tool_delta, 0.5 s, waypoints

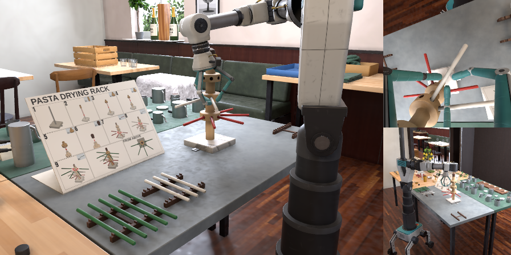R 76 293 1193, 21 98 3, -98 21 -6, 26, tips 0 -19 168, 16 9 167, -17 10 168. Base. Camera 470, 0 29 96, 100 1 0

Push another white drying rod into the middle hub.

R569527484498499506499t500500500i500501500m500500500 B500500500
